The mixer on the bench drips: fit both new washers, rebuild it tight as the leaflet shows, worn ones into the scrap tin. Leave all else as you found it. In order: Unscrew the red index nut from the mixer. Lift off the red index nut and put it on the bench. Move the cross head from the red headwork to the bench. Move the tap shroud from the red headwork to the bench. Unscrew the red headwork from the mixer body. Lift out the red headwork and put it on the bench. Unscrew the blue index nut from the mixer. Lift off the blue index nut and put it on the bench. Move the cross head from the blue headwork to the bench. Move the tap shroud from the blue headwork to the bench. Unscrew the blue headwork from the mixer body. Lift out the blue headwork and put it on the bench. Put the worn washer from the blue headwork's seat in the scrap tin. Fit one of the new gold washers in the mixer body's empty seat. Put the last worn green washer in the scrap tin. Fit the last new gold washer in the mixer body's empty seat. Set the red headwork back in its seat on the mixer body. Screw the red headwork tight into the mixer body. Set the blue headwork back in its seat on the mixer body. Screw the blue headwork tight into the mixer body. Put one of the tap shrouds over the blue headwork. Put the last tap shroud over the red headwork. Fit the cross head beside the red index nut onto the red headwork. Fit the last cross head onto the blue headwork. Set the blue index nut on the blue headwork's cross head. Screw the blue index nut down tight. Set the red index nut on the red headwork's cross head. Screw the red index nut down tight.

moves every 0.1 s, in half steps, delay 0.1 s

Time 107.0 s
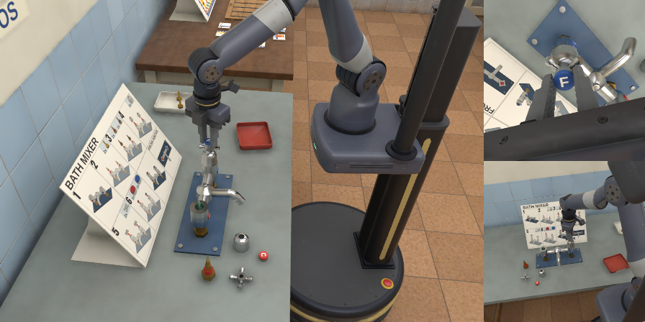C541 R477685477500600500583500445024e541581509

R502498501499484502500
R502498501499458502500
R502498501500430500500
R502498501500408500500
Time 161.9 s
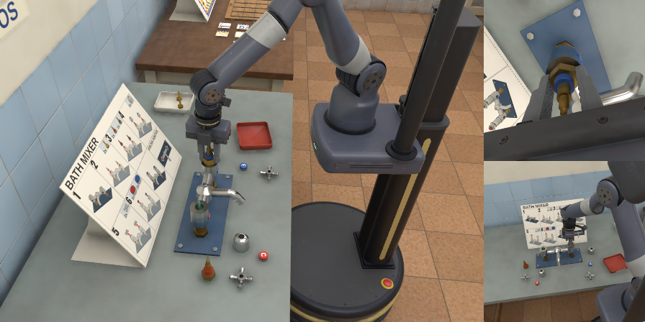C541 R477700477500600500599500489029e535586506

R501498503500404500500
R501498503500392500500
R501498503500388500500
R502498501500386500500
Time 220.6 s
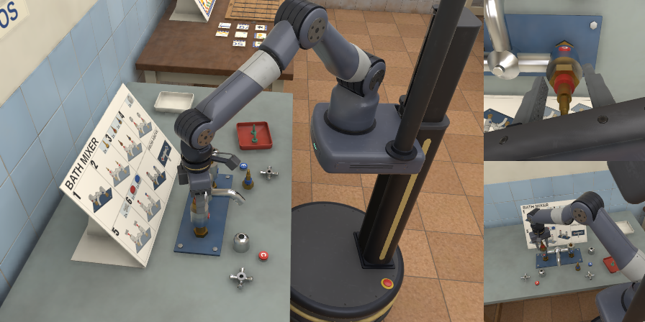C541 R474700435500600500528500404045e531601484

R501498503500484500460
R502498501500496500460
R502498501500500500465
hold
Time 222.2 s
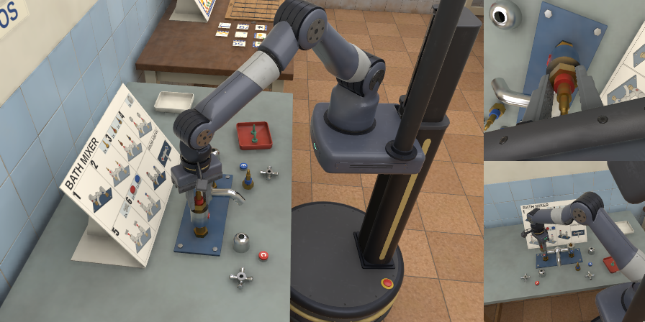C541 R473700435500600500405501470029e531602484

R502498501499618502500
R502498501499618502500
R502498501499616502500
R502498501499618502500
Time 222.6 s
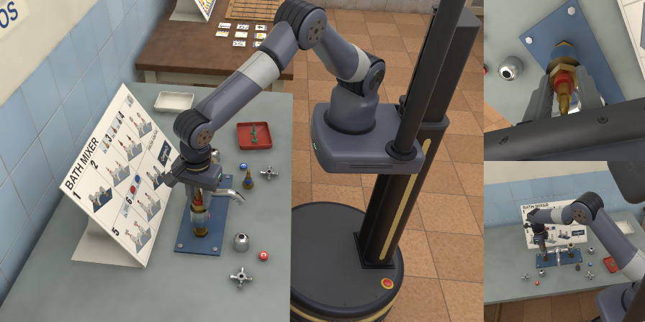C541 R473700435501600500416500554029e531602484

R502498501499618502500
R502498501499618502500
R501498503499616502500
R501498503499618502500
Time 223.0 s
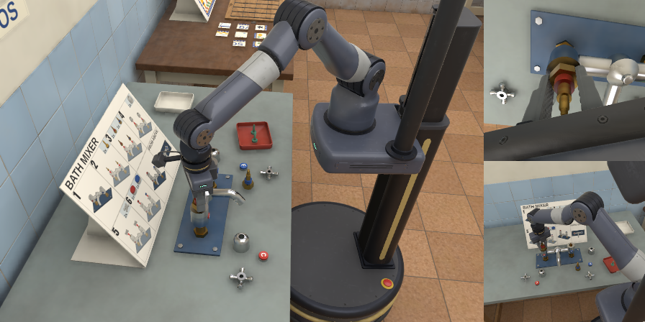C541 R473700435501600500488500599029e531601484

R501498503500618500500
R502498501500616500500
R502498501500618500500
R502498501500618500500
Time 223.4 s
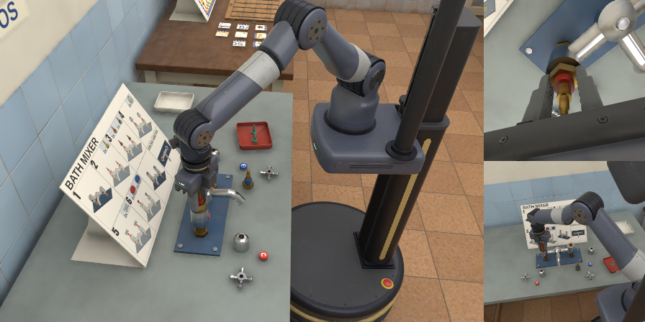C541 R473700435500600500569500573029e531601484

R501498503500618500500
R501498503500618500500
R501498503500618500500
R501498503500608500500
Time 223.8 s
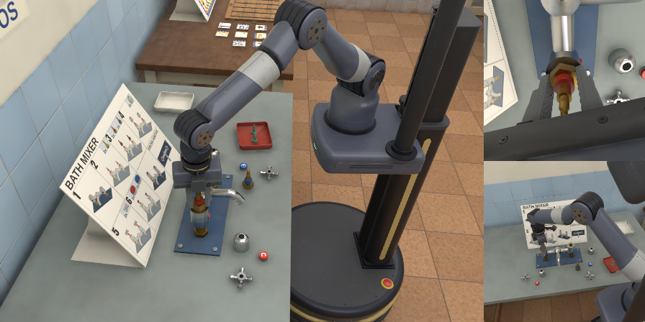C541 R473700435500600500600500494029e531601484

R501498503500592500500
R501498503500564500500
R502498501500530500500
hold
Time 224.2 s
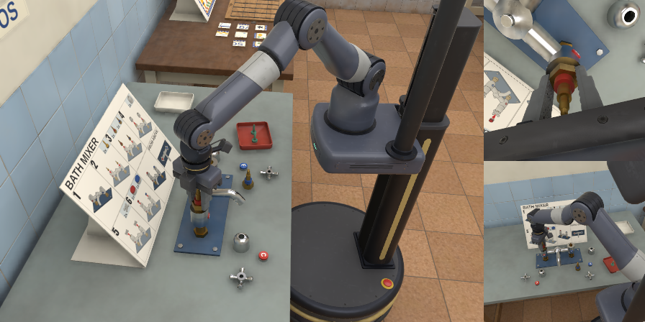C541 R473700435500600500580500440029e531602484

hold
R501498503500500500516
hold
hold
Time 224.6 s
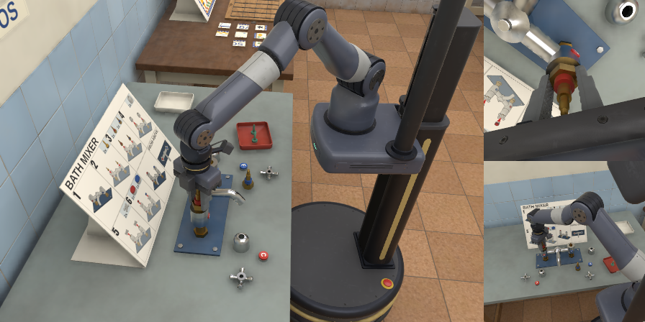C541 R473700435500600500579500439034e531602484

hold
R504498502500494500500
R504498502500464500500
R502498501500430500500
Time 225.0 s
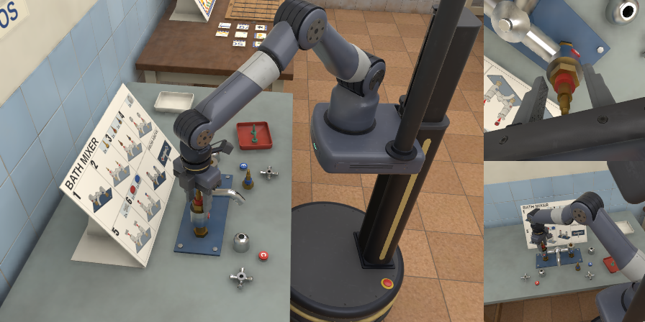C541 R473700435500600500582500443045e531601484

R501498503500404500500
R501498503500390500500
R501498503500384500500
R502498501500384500500
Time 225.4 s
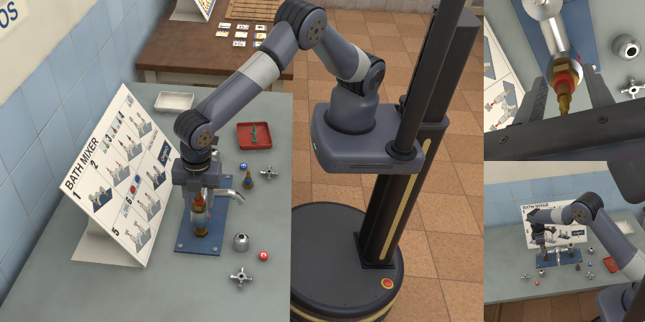C541 R473700435500600500599500512045e531602484

R502498501500384500500
R502498501500384500500
R501498503500382500500
R501498503500382500500
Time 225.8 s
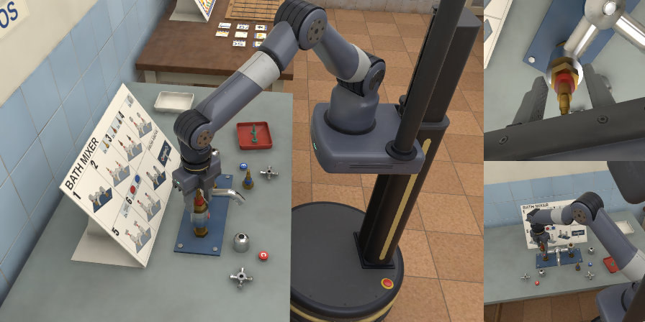C541 R473700435500600500555500583045e531602484

R503498504500382500500
R504498502500384500500
R502498501500382500500
R502498501500384500500
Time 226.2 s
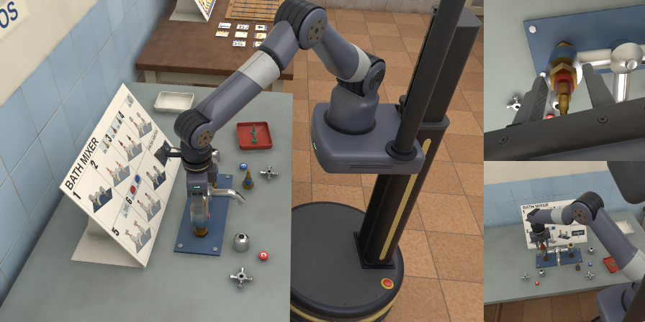C541 R474700435500600500471500596045e531601484

R501498503500382500500
R501498503500382500500
R502498501500384500500
R502498501500384500500
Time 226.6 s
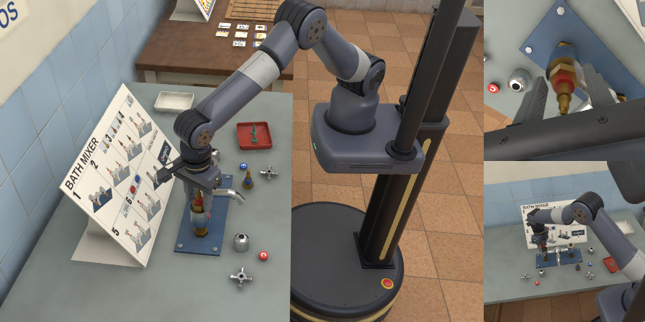C541 R473700435500600500413500549045e531601484

R502498501500382500500
R501498503500384500500
R503498504499382502500
R503498504499384502500
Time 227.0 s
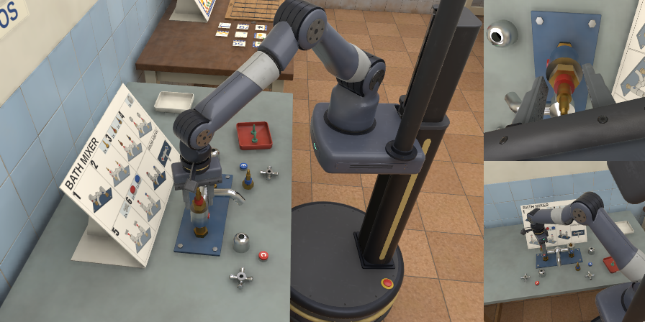C541 R473700435501600500411501454045e531601484

R502498501502390501500
R502498501502398501500
R502498501500420500500
R501498503500446500460
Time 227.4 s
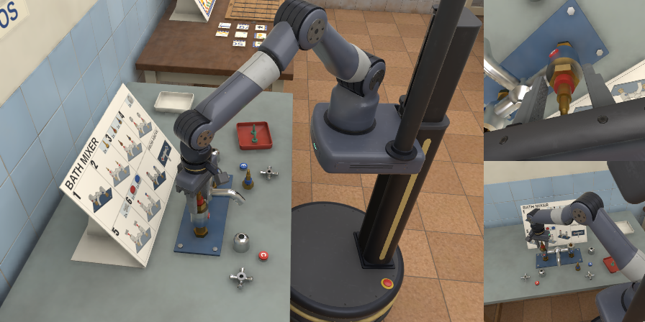C541 R474700435500600501462501407045e531602484

R501500503500472500460
R501498503500492500460
hold
hold
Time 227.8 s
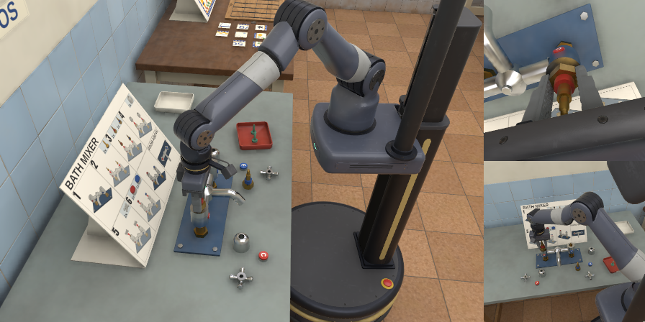C541 R473700435500600501487501401030e531602484

hold
R502498501500504500500
R502498501500530500500
R502498501499562502500
R501498503499588502500
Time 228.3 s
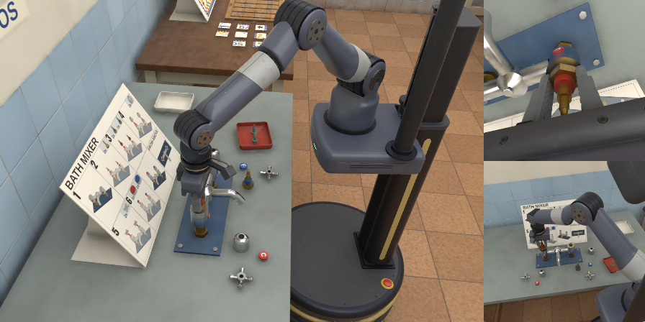C541 R473700435500600501478501402029e531602484

R501498503498602499500
R501498503499612502500
R501498503499616502500
R502498501499614502500
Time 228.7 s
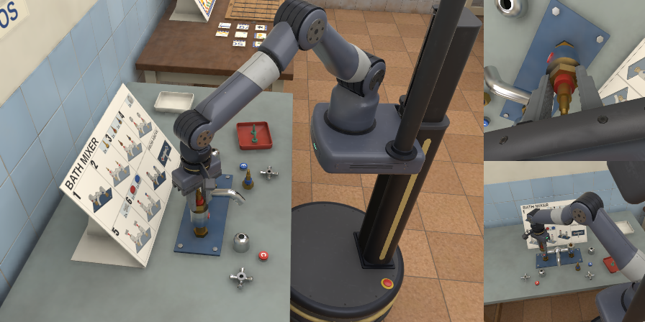C541 R473700435500600501418501443029e531602484

R502498501499614502500
R501498503499614502500
R501498503499616502500
R501498503499614502500
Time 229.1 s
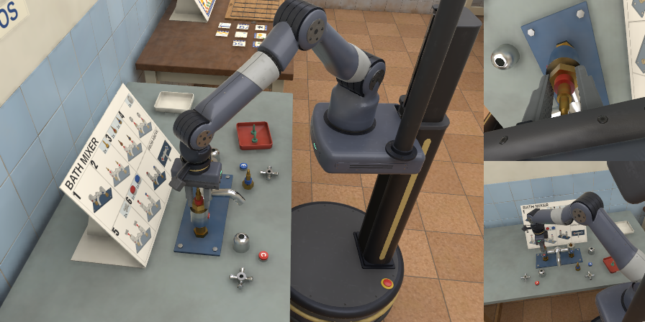C541 R473700435501600500406500535029e530602484

R501498503499612502500
R502498501499616502500
R502498501499616502500
R502498501499614502500
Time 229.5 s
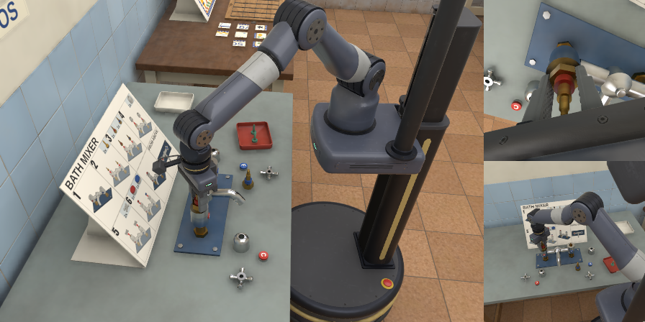C541 R473700435501600500464500593029e530602484

R502498501499614502500
R501498503499614502500
R501498503500612500500
R501498503500616500500
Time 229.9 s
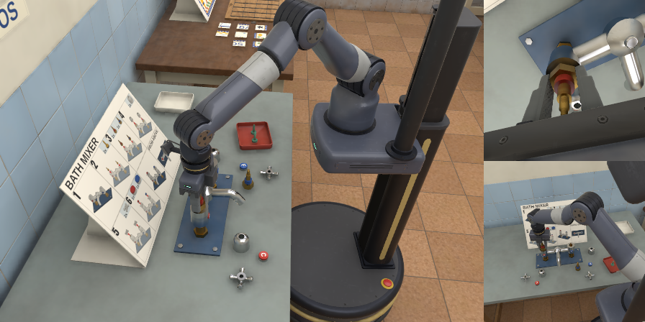C541 R473700435500600500546500589029e530602484

R502498501500616500500
R502498501500614500500
R502498501500616500500
R502498501500614500500
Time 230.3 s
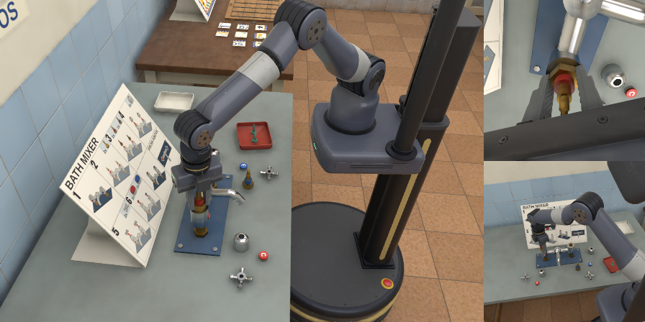C541 R473701435500600500597500524029e531602484

R502498501500612500500
R502498501500598500500
R502498501500578500500
R501498503500544500500
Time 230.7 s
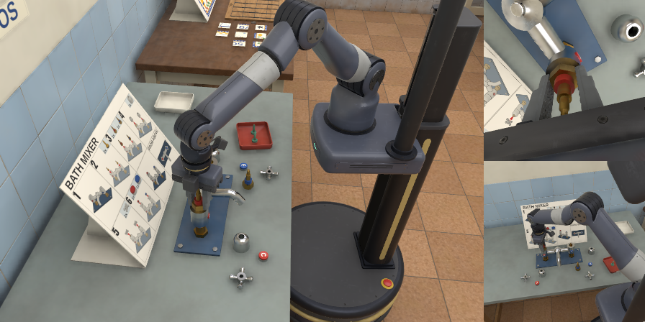C541 R473701435500600500590500456029e531602484

hold
R501498503500502500500
hold
R502498501500500500516
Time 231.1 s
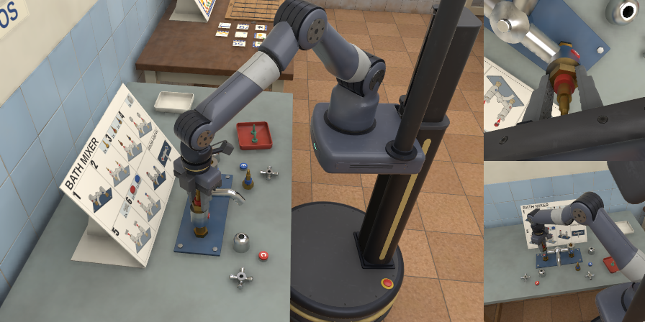C541 R473701435500600500579500439029e531602484

hold
hold
hold
R501498503500494500500
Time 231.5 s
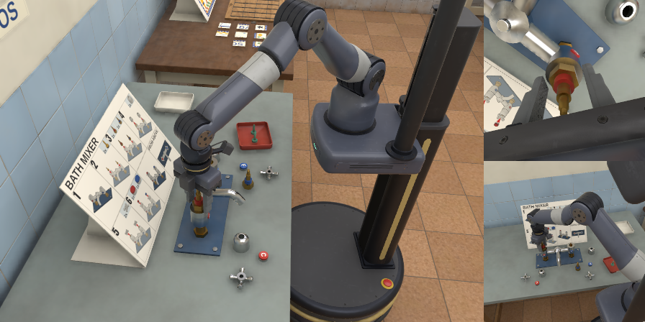C541 R473701435500600500579500439045e531602484

R501498503500464500500
R501498503500430500500
R504498502500404500500
R504498502500392500500
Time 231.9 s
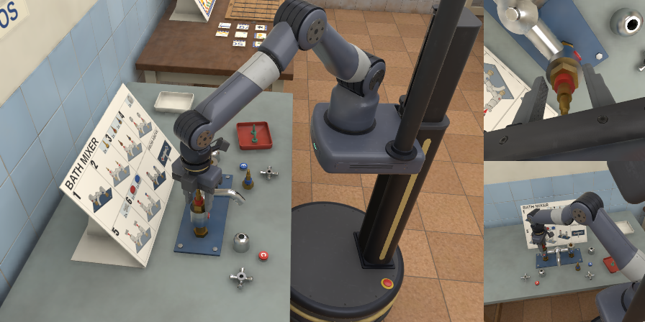C541 R473701435500600500596500471045e531602484

R502498501500386500500
R501498503500382500500
R501498503500382500500
R501498503500384500500
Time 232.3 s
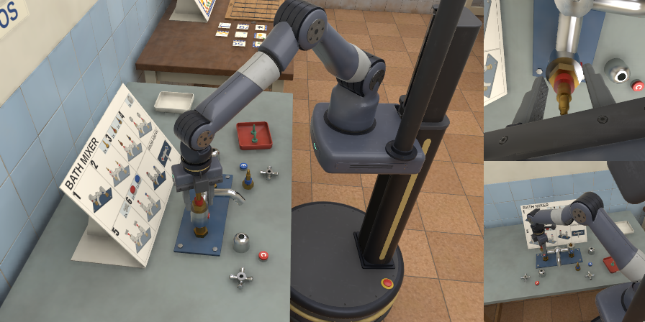C541 R474701435500600500585500553045e531602484

R502498501500382500500
R502498501500384500500
R502498501500384500500
R501498503500382500500
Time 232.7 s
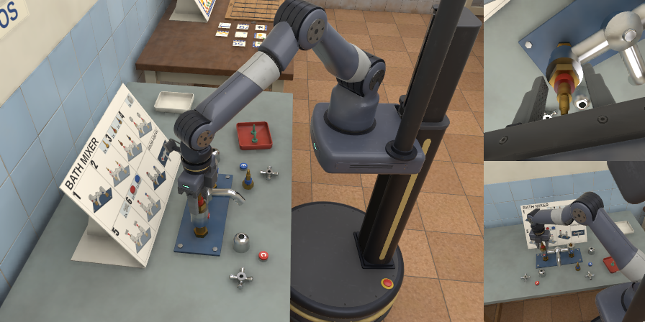C541 R473701435500600500514500599045e531602484

R501498503500382500500
R501498503500382500500
R502498501500382500500
R504498502500384500500
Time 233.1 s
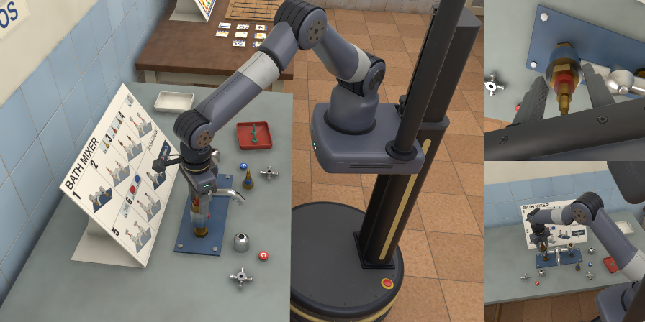C541 R473700435500600500433500575045e530602484

R504498502500382500500
R501498503500384500500
R501498503500382500500
R501498503500384500500
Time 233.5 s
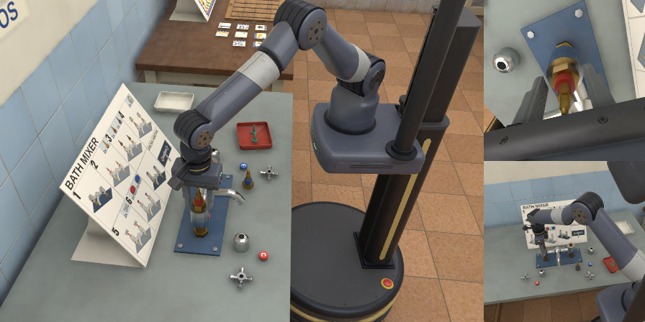C541 R473701435501600500400501497045e530602484

R502498501499384502500
R502498501499384502500
R502498501500388500500
R501498503502398501500
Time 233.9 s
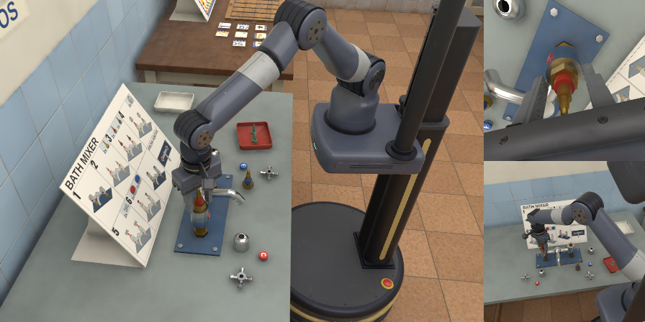C541 R473700435500600500438500422045e530602484

R501498503500420500500
R504496502500444500460
R501498503499472502460
R502498501499492502460
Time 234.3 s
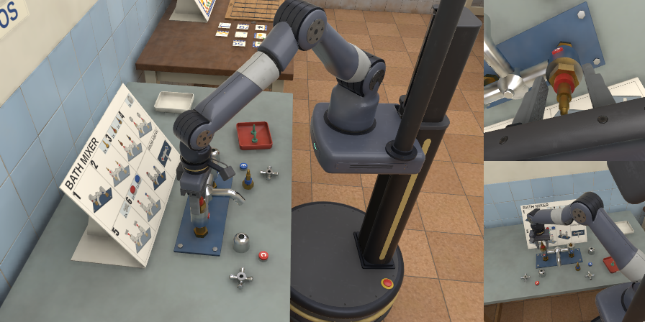C541 R474700435500600500486501401037e531602484

R501498503500500500467
hold
hold
R502498501500506500500
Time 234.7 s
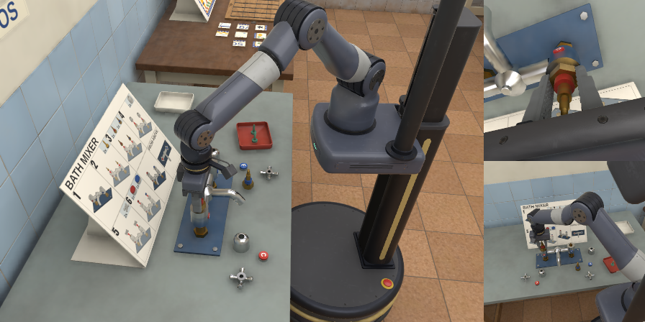C541 R473700435500600500487500401029e531602484

R502498501500530500500
R502498501500556500500
R501498503500580500500
R501498503500598500500
